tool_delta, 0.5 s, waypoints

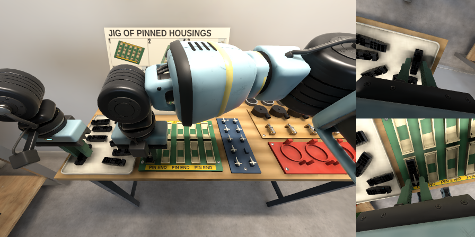R -80 326 160, 0 100 0, 100 0 -1, 18. L -286 338 173, 0 100 0, -100 0 0, 25. Base. Head 0 48. Camera 357, 0 74 67, 100 0 0

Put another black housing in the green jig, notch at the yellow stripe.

R500500501500499499515 L500500498500500500489 B500500500 E500500
